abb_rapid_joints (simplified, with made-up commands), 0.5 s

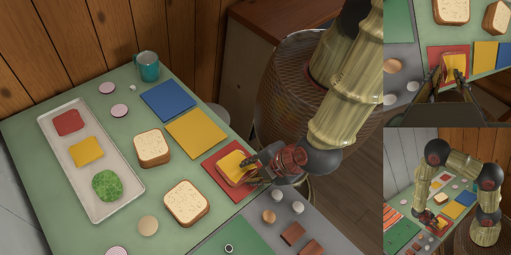R joints 31 6 51 108 -45 33 66, 266 -266 68, -34 -25 -91, -75 -52 42, 36. Torso joints 292. Base. Camera 616 -441 759, -59 2 -80, 4 100 0
MoveAbsJ [30.9,6.4,51.2,107.7,-44.9,33.3,66.2], v10, fine, tool0;
g_MoveTo 35.6;
Set_torso [291.8];
Set_base [0.0,0.0,0.0];

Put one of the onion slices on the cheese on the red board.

MoveAbsJ [36.7,10.3,43.8,103.9,-37.8,33.8,50.2], v150, fine, tool0;
g_MoveTo 73.6;
Set_base [0.0,-0.2,0.0];
